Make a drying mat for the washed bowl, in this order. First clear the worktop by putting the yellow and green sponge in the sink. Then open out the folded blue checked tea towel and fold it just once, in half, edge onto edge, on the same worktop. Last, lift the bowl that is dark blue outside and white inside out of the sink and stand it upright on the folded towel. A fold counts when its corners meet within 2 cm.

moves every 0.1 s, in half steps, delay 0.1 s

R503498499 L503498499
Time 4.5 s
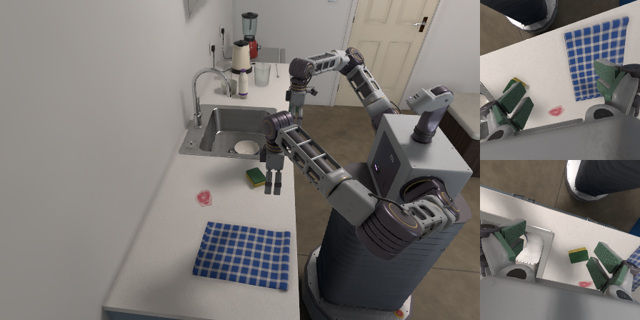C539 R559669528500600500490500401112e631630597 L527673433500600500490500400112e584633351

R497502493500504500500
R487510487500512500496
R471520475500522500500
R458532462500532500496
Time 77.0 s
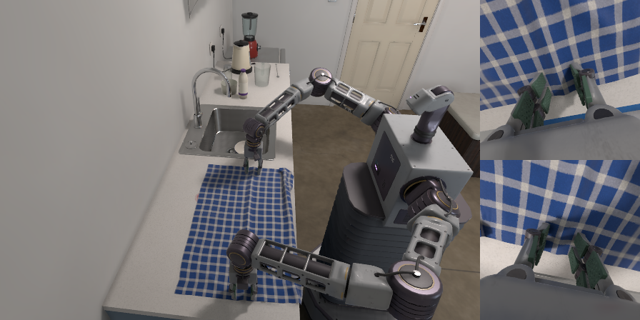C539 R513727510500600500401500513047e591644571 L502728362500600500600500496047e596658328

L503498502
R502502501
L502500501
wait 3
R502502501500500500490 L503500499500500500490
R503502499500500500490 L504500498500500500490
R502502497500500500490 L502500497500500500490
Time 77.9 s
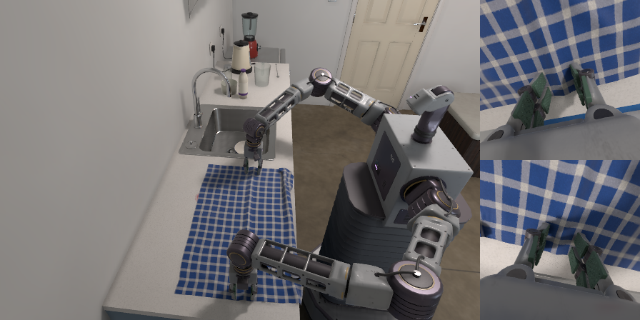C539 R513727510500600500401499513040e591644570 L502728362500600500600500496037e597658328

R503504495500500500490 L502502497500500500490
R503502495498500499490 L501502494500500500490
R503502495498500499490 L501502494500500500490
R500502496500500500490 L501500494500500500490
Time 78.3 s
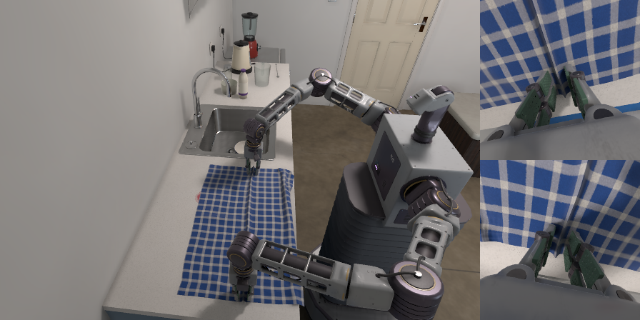C539 R513727509500600500401500514020e591645570 L502728361500600500600500496019e597658328

R501502494500500500490 L503500495500500500490
R503502495500498500491 L503500495500498500492
R503502495500498500495 L503500495500498500495
hold
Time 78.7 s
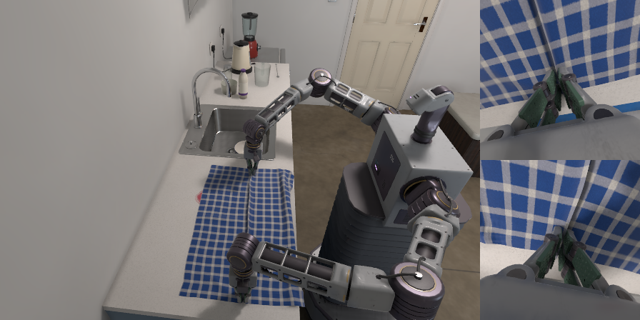C539 R513728507499600500401499513003e590645569 L502728360500600500600500496002e597658328

R503500499 L501498498
hold
hold
hold
R509486501 L509484501500502500500
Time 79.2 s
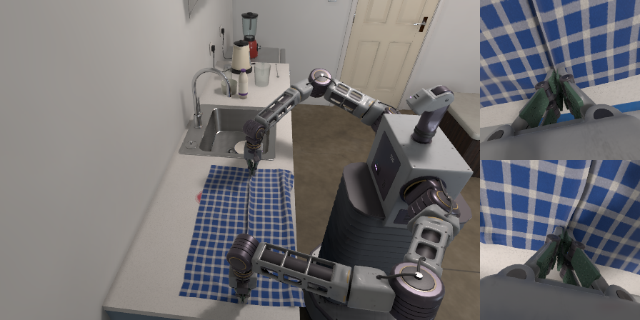C539 R513728507499600500401499513003e590645569 L501728359500600500600500496002e597658328

R518470502 L515468502
R529446502 L524444503500502500500
R540428504 L532426506500502500500
R543416506498498499500 L536414506500504500500
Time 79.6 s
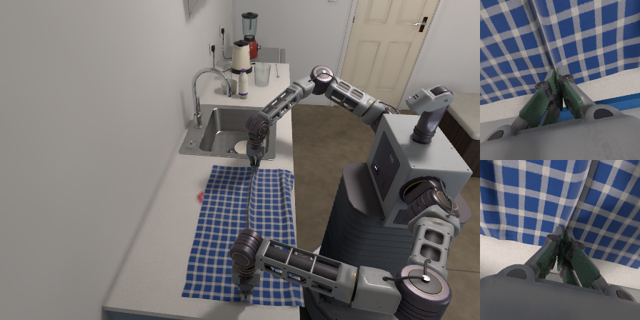C539 R518719507499600500401499513003e594640572 L505719360500600500600500495002e601657325

R546412505 L539410505498504499500
R546412505e529464513 L539410505498504499500
R547412503501498498500 L540412504499504497500
R553414502 L545416504501504498500
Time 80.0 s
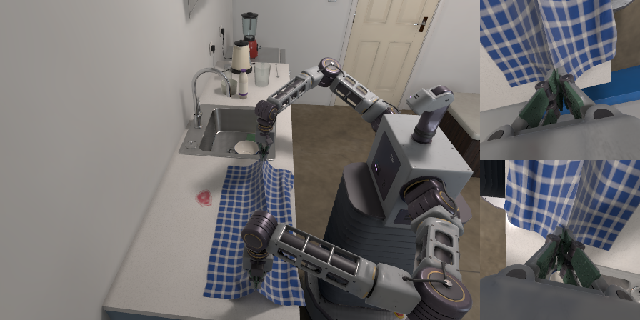C539 R527701508500600500401500512003e602633577 L513701360500600500600500492002e607655322

R560418502 L553420502e525488490
R566426500 L561426500500502500500e529492487
R569434498 L567432499498502499500e529496487
R575444497 L571442499
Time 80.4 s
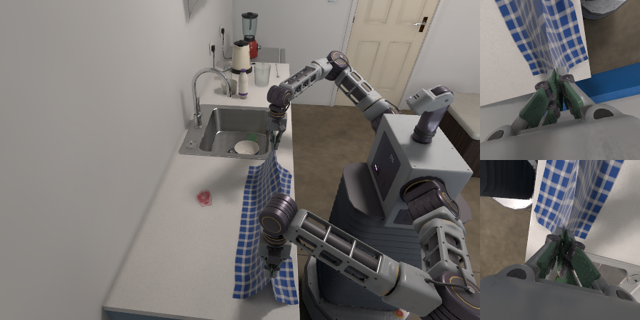C539 R540686508500600500401500511003e610628582 L525686360499600500600501490002e614654319

R578452496499498497500 L575450497
R580460495e535486519 L580460495
R579466494e534486517 L579466494501502498500
R557476495 L557476495
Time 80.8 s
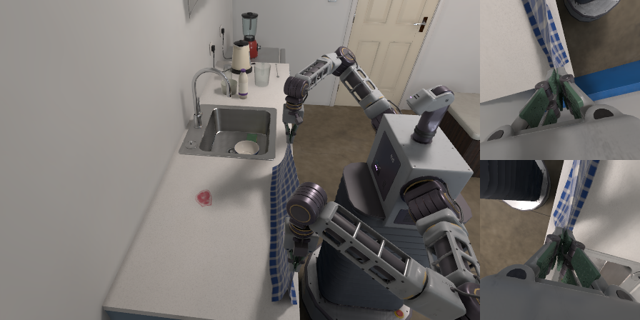C539 R556677506500600500401500510003e618624586 L541678359499600500599501490002e623658315

R532486498 L532486498
R514494499 L516492501
R513496501 L513494501
R515494502 L516492501
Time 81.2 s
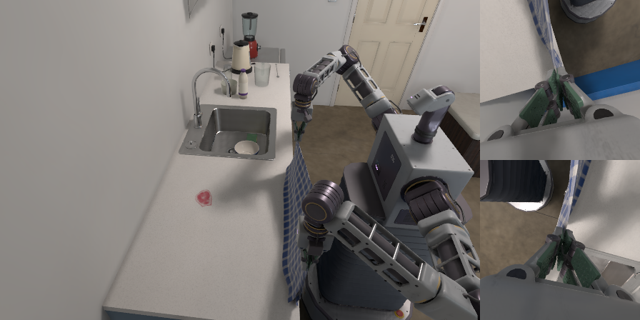C539 R561676506501600500401501510003e620624587 L545676358500600500599500489002e626660314

R518490502 L518490502
R519490500 L518490502
R519492500 L518490502
R516494501 L517492499498500499500e507494500
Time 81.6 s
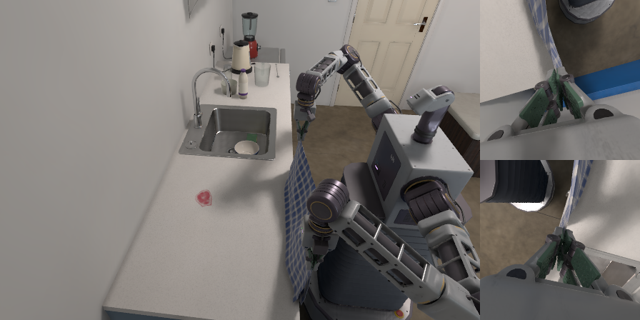C539 R564675505501600500401501510003e622624588 L549675358500600500599500489002e627661313

R516492501 L516492501e510488499
R516492501 L516490501e513488498
R516492501 L519490500e513490498
R516494501 L519492500e513492498
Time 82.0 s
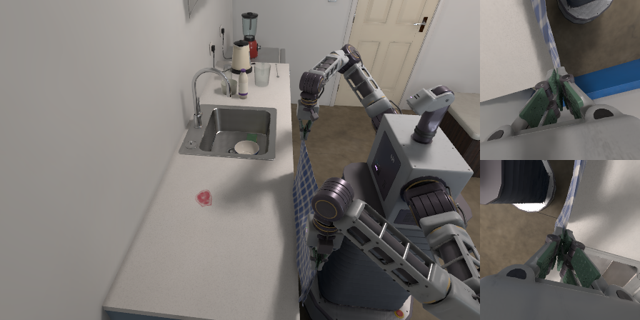C539 R567674505501600500401501510003e623624589 L551674358500600499599500489002e630660313

R513492501 L516490501e510490499
R513494501 L512492500e504492500
R513492501 L508494502e506494499
R513494501 L505496503e500496500
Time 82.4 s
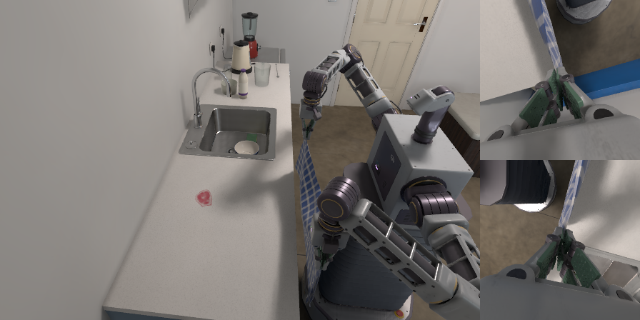C539 R570672505501600500401501510003e624624589 L554673357500600500599500489002e631660312

Le500496500
L503496502
hold
hold
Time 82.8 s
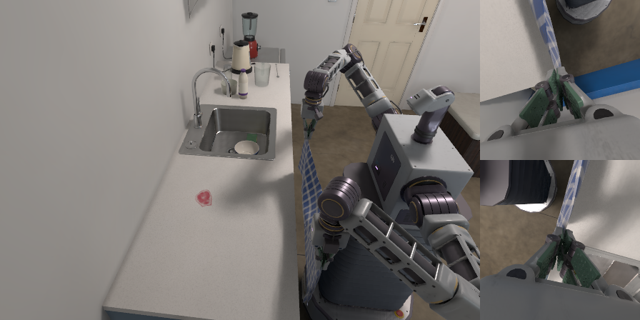C539 R570672505501600500401501510003e624624590 L554673358501600500599499489002e631660312

hold
hold
hold
hold
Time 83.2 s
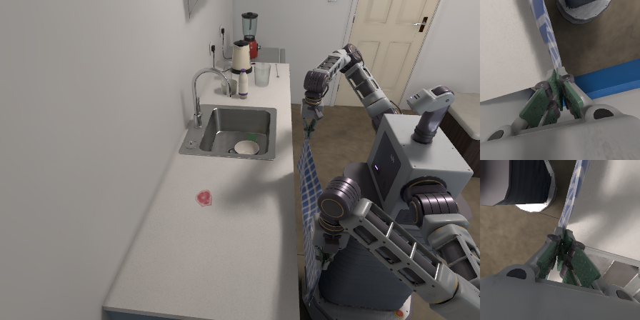C539 R570672505501600500401501510003e624624590 L554673358501600500599499489002e631660312

hold
hold
hold
hold
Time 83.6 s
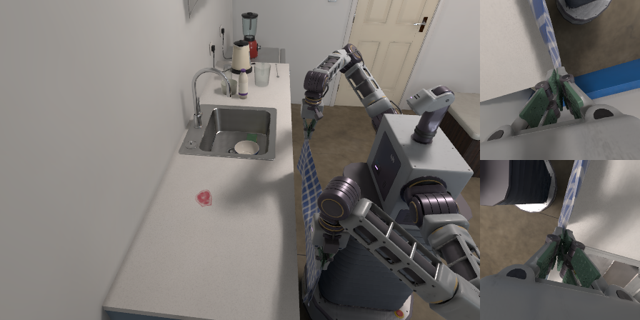C539 R570672505501600500401501510003e624624590 L554673358501600500599499489002e631660312

hold
hold
hold
hold
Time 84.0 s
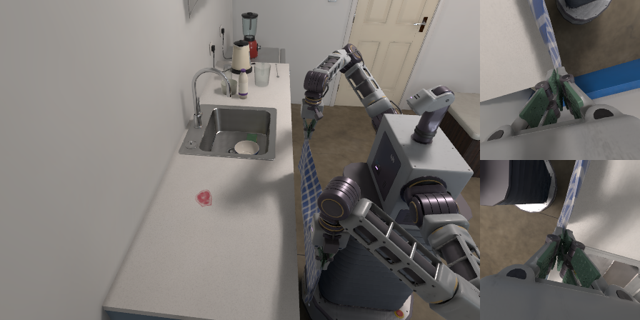C539 R570672505501600500401501510003e624624590 L554673358501600500599499489002e631660312

hold
hold
hold
hold
R486504503499500502500 L489502503
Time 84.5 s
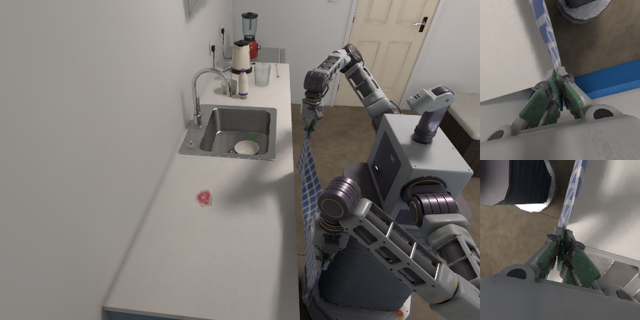C539 R570672505501600500401501510003e624624590 L554673358501600500599499489002e631660312

R468512506 L472510504
R447522510e475504487 L451520507e478470510
R434530511e468504483 L436526508502498501500e467470512
R428534510e465508481 L431530509e460474515
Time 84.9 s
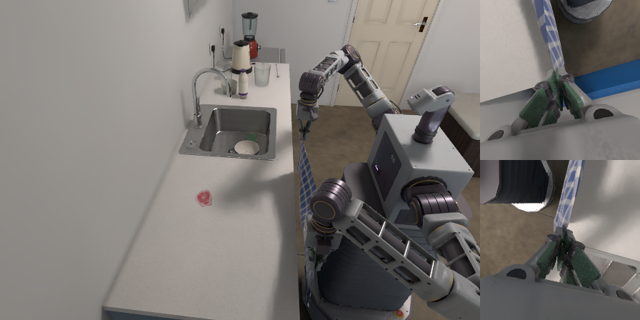C539 R560677506501600500401501510003e620625588 L544677358501600500599499490002e627654314

R427534512e461512479 L429532508e456476518
R430536511501500503500e461514479 L431534509
R430538511e461514479 L431536509
R433542510e460516478 L433540510
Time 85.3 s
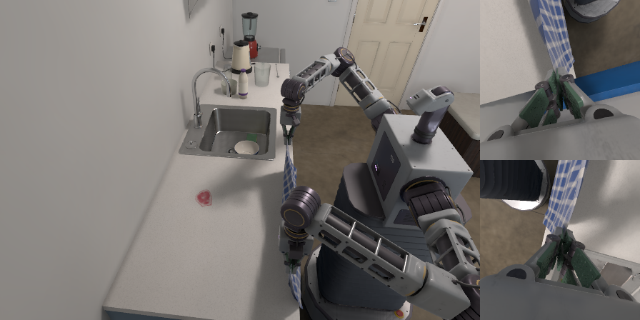C539 R544685508500600500401500510003e612627583 L529685360501600500599499490002e618649318

R434544509e458518477 L434542509e448492524
R434546509e459520475 L434544509
R434546509 L434546509501500503500
R434546509 L434546509
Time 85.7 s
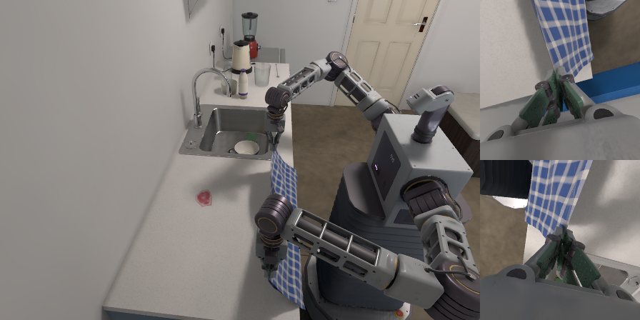C539 R532694509500600500401500510003e604631578 L517694361501600500599499490002e608647324

R434546509 L434544509
R435546510 L434544509
R435548510 L434544509e438514539
R435548510 L435546510e439518542
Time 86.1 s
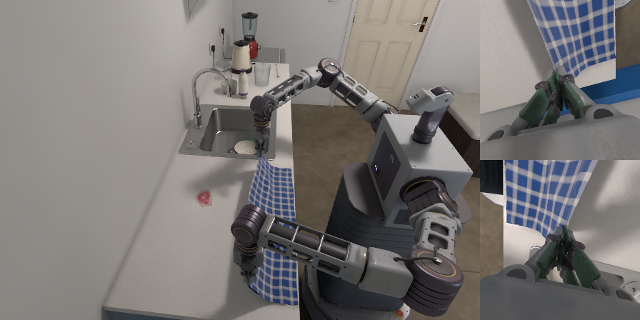C539 R517704511500600500401500510003e596637573 L502704363501600500599499490002e596647331

R436548508 L436548508
R436548508 L434546509
R435546510 L434544509
R435546510 L435544510
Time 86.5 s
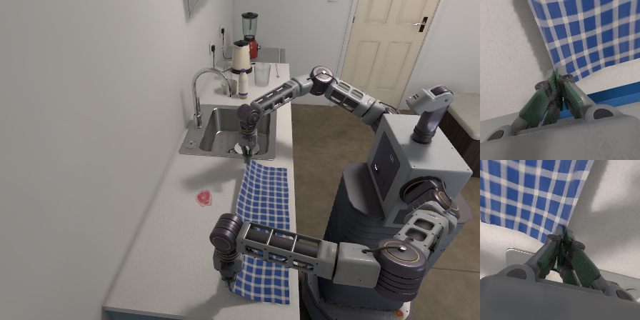C539 R501716512500600500401500510003e588644565 L486716364501600500599499490002e584651341

R439544507 L439542507
R450536505 L449534506
R465524504 L465522504
R483510504 L483508504
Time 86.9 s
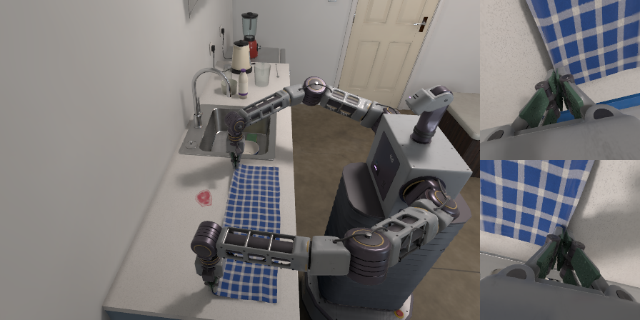C539 R491724513500600500401500510003e582652556 L475724366501600500599499490002e575656352

hold
L503494502
hold
hold
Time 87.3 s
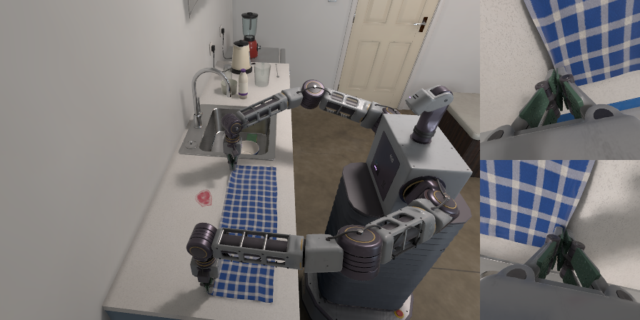C539 R489724514500600500401500510003e581652556 L474724366500600500600500490002e575656353

hold
R502494501500500500505 L503494502500500500505
R503490502500500500517 L504490500500500500518
R503486502e497496486 L504484500
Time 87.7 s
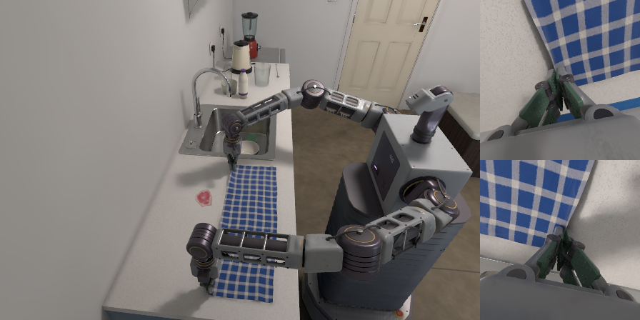C539 R489724514500600500401500510010e581652556 L474724366500600500600500490006e575656353

R503482502500500500510 L504480500500500500517
R503472499 L503472502
R506462501 L503460502
R514440504 L512436500
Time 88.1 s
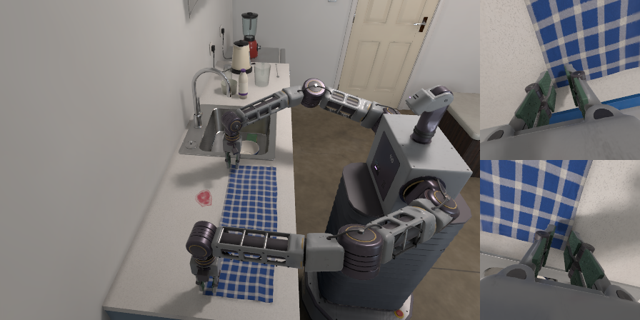C539 R489719513500600500401500510028e582649555 L474719366500600500599500490028e575655353

R526422507500502500505 L526420495499500502504e515464491
R550436510 L551434487
R573464512 L572464479500500500500
R584486516498500499504 L581488475501500498504
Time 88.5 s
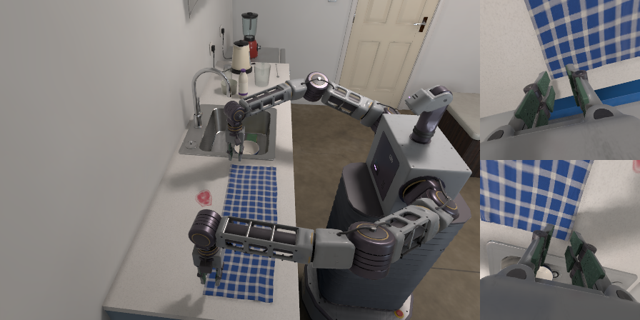C539 R498708515499600500401499511033e588642564 L483707363499600500599501490032e583648344

R593494517 L588494472
R601498520e553482566 L596498470
R603500519e552486560 L598498471498500499503
R597498518501500498504e549492554 L592498472498500499504
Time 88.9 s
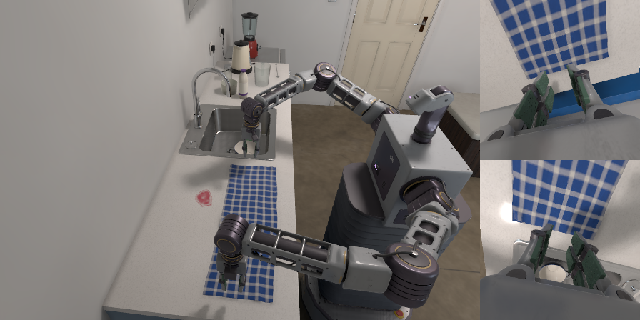C539 R518707518499600500401499511037e600637579 L501707357499600500599501490039e600650328

R578500515e537496539 L572498479
R555500510e525498525 L552500485
R529500506 L529500492
hold
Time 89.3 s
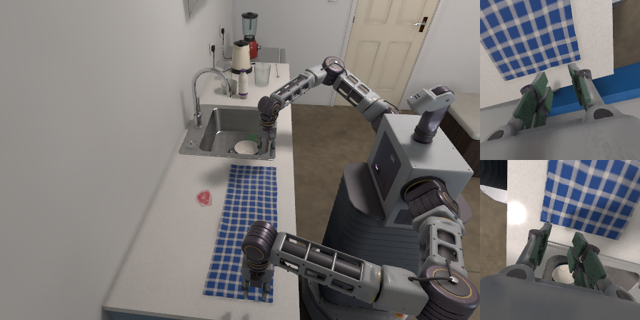C539 R530707520499600500401499511041e607636585 L513707353499600500599501490040e609653321

R502500504
hold
L503494502500500500503
R499498509500494500500 L511486505500502500500
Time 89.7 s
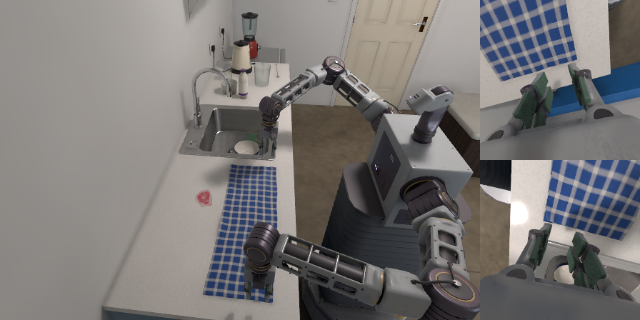C539 R530707520500600500401500511041e607637585 L513708353500600500599500490040e609653321

R494498517503486499500 L520476505500506500508
R487498532506474499500 L531458510500510500500
R480498544506462499503 L544442513500516500509
R475498555507450497500 L555426517500520500500
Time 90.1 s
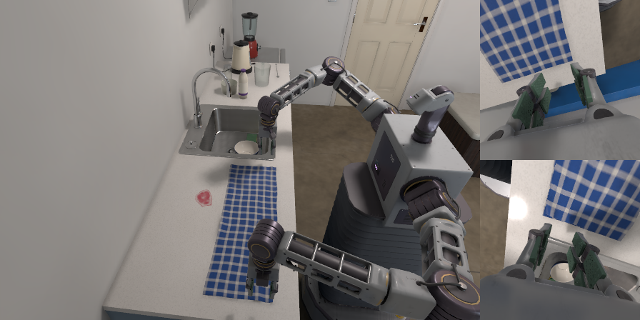C539 R527707526501600503400501493043e607638586 L518700354499600500598501483057e613654319

R469498566509442496500 L564418518501522498507
R467498569511438493500e487506490 L561420519499520497500
R466498571511438493500 L556428516499518497503e517490496
R465496568511438493500 L542444512499514497500
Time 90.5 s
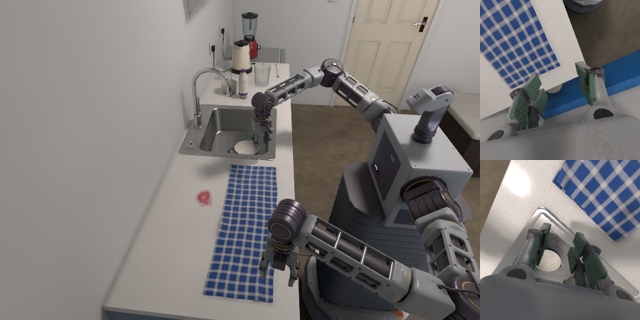C539 R521707538502599510410506457044e606640586 L529686357500600500595500470066e619654317

R467498569511438490504 L531458510501510498500
R467500569512438488500 L517478506
R467500569510438487504 L508490502
R467504569510438487500
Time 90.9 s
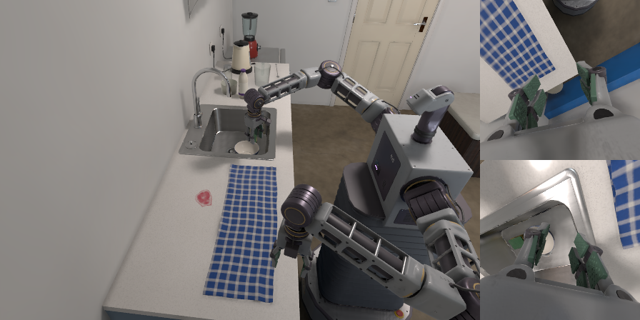C539 R513708552503598519438517423049e603642584 L534680359500600500593500464067e620654316

R466514571509438485500
R470540568509444485500
R476568562508452486500e476528485
R487586544505468491500
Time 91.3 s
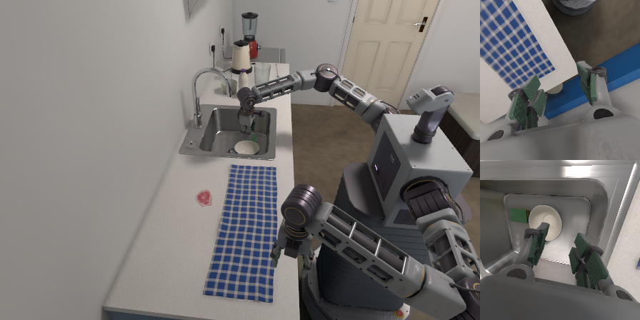C539 R505716568505596527481527406049e599647582 L534680359500600500594500465067e620654316

R497588524
R503572511502496501500
R503550507
R503524502
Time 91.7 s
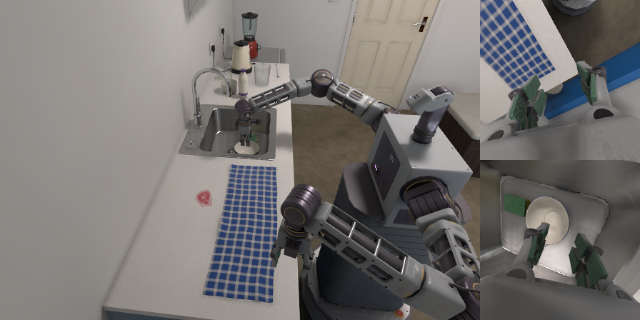C539 R504731571504596529487529405049e597653582 L534680359500600500594500465067e620654316

R504510500
hold
hold
R501514503
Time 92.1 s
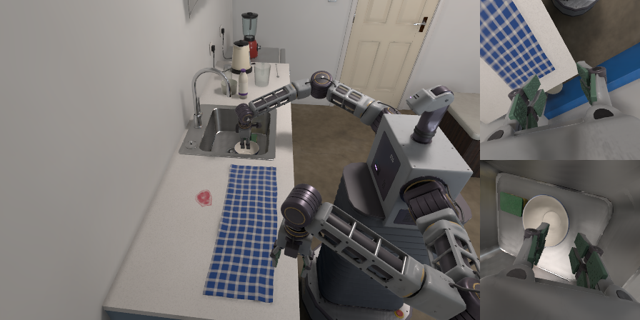C539 R505733571504596529487529405049e597653583 L534680359500600500594500465067e620654316

R500534507
R501558510
R501570514
R502568513
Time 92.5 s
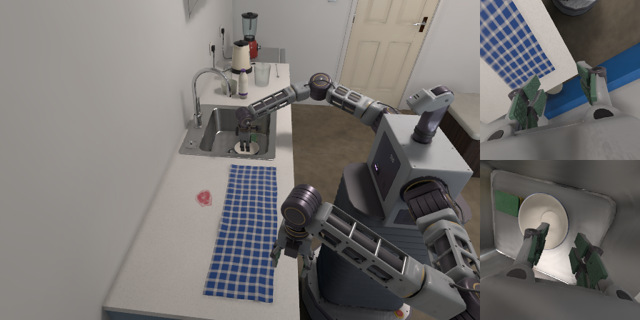C539 R504742573504596529487529405049e596658582 L534680359500600500594500465067e620654316

R503558511
R503546511
R504544509
R504538509e490518489
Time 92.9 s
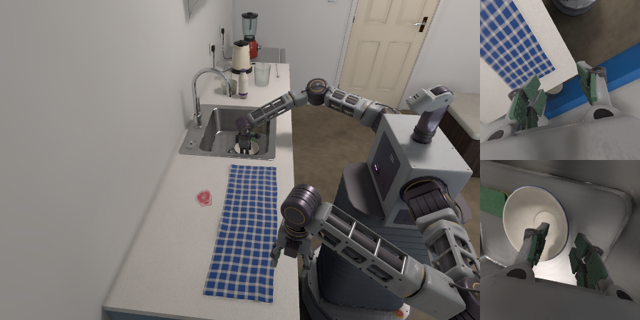C539 R504754575505596529487529405049e594664581 L534680359500600500594500465067e620654316

R504534509
R503518507
R503504502499502502500
hold
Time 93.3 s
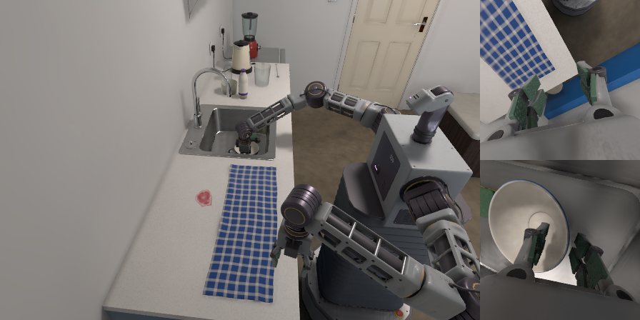C539 R504760576504596529487529405049e594666581 L534680359500600500594500465067e620654316

hold
R502498501500500500460
R502498501500500500460
R503498499500500500460
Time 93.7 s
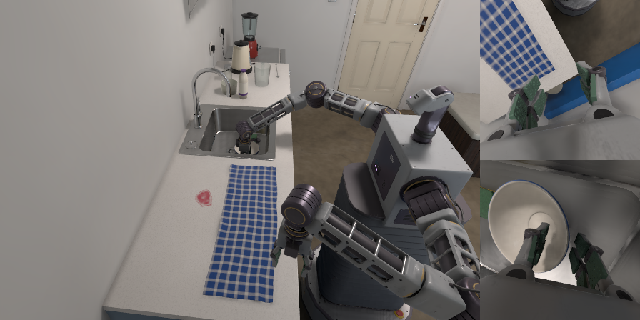C539 R504760576504596528486529405043e594666581 L534680359500600500594500465067e620654316

R503496499500500500464
hold
hold
hold
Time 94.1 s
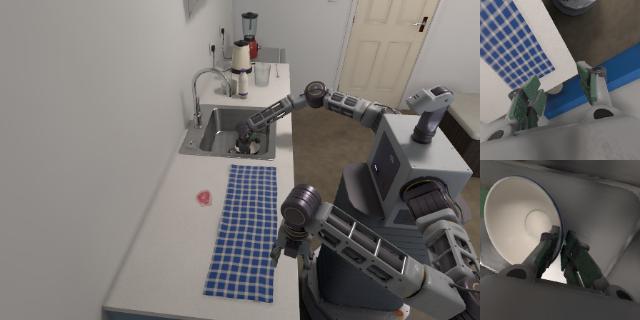C539 R504760576504596529486529405015e594666581 L534680359500600500594500465067e620654316

hold
R503480502
R503460502
R502428501
R501406498
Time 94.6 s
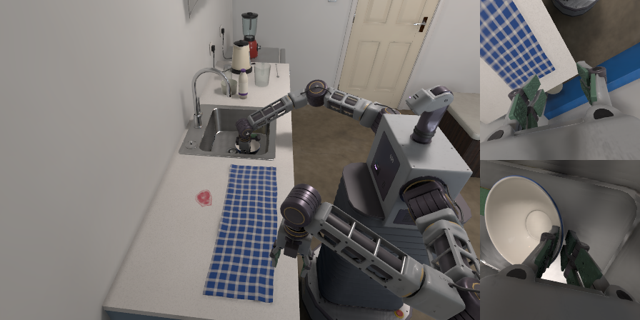C539 R505753576504596528486528405015e595662582 L534680359501600500594500465067e620654316

R500388500
R502382501
R502380501e508452495
R503382499
